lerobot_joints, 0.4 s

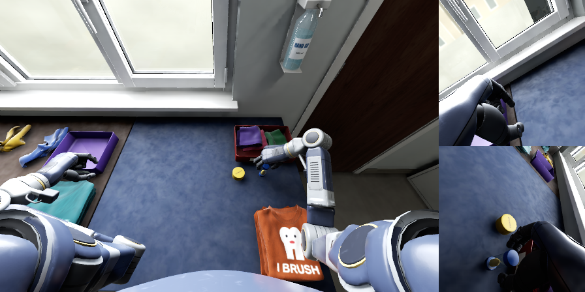R joints 45 21 -35 91 51 -102 -85, 432 -205 76, 10 -1 -99, 7 100 0, 45, tips 15 17 125, 24 77 125, 6 77 125, -10 40 66, -21 39 60. L joints 67 15 2 109 56 -99 -46, 361 442 197, 34 -15 -93, -94 0 -34, 17, tips 15 -24 124, 15 -70 125, 6 -43 74, -10 -41 66, -22 -40 59. Torso joints 598. Base. Head 0 54. Camera 105 0 689, 58 0 -81, 0 -100 0
{"right_j1.pos": 45.2, "right_j2.pos": 21.4, "right_j3.pos": -35.4, "right_j4.pos": 90.8, "right_j5.pos": 51.2, "right_j6.pos": -101.7, "right_j7.pos": -85.3, "right_grip.pos": 47, "right_thumb_x.pos": 15.2, "right_thumb_y.pos": 16.8, "right_thumb_z.pos": 124.7, "right_index_x.pos": 23.8, "right_index_y.pos": 76.7, "right_index_z.pos": 125.5, "right_middle_x.pos": 6.4, "right_middle_y.pos": 76.9, "right_middle_z.pos": 125.3, "right_ring_x.pos": -9.9, "right_ring_y.pos": 40.0, "right_ring_z.pos": 66.3, "right_little_x.pos": -21.2, "right_little_y.pos": 39.2, "right_little_z.pos": 59.7, "left_j1.pos": 67.4, "left_j2.pos": 15.4, "left_j3.pos": 2.5, "left_j4.pos": 109.0, "left_j5.pos": 56.4, "left_j6.pos": -99.2, "left_j7.pos": -45.7, "left_grip.pos": 18, "left_thumb_x.pos": 15.0, "left_thumb_y.pos": -24.2, "left_thumb_z.pos": 124.2, "left_index_x.pos": 15.1, "left_index_y.pos": -69.6, "left_index_z.pos": 125.1, "left_middle_x.pos": 6.4, "left_middle_y.pos": -43.2, "left_middle_z.pos": 73.8, "left_ring_x.pos": -9.9, "left_ring_y.pos": -40.5, "left_ring_z.pos": 65.9, "left_little_x.pos": -21.6, "left_little_y.pos": -39.6, "left_little_z.pos": 59.4, "t1.pos": 597.6, "forward.pos": 0.0, "left.pos": 0.0, "turn_left.pos": 0.0, "pan.pos": 0.0, "tilt.pos": 54.3}

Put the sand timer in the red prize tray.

{"right_j1.pos": 46.8, "right_j2.pos": 21.8, "right_j3.pos": -37.6, "right_j4.pos": 90.7, "right_j5.pos": 51.9, "right_j6.pos": -101.1, "right_j7.pos": -85.0, "right_grip.pos": 35, "right_thumb_x.pos": 15.3, "right_thumb_y.pos": 23.8, "right_thumb_z.pos": 124.7, "right_index_x.pos": 23.9, "right_index_y.pos": 70.0, "right_index_z.pos": 125.5, "right_middle_x.pos": 6.4, "right_middle_y.pos": 70.5, "right_middle_z.pos": 125.3, "right_ring_x.pos": -10.3, "right_ring_y.pos": 40.0, "right_ring_z.pos": 66.4, "right_little_x.pos": -21.1, "right_little_y.pos": 39.5, "right_little_z.pos": 59.6, "left_j1.pos": 67.4, "left_j2.pos": 15.2, "left_j3.pos": 2.5, "left_j4.pos": 108.9, "left_j5.pos": 56.3, "left_j6.pos": -99.1, "left_j7.pos": -45.9, "left_grip.pos": 18, "left_thumb_x.pos": 15.1, "left_thumb_y.pos": -23.4, "left_thumb_z.pos": 124.3, "left_index_x.pos": 15.0, "left_index_y.pos": -69.0, "left_index_z.pos": 125.0, "left_middle_x.pos": 6.3, "left_middle_y.pos": -43.4, "left_middle_z.pos": 74.1, "left_ring_x.pos": -9.9, "left_ring_y.pos": -40.5, "left_ring_z.pos": 65.9, "left_little_x.pos": -21.4, "left_little_y.pos": -39.6, "left_little_z.pos": 59.5, "t1.pos": 598.6, "forward.pos": -0.1, "left.pos": 0.1, "turn_left.pos": 0.0, "pan.pos": 0.0, "tilt.pos": 54.3}
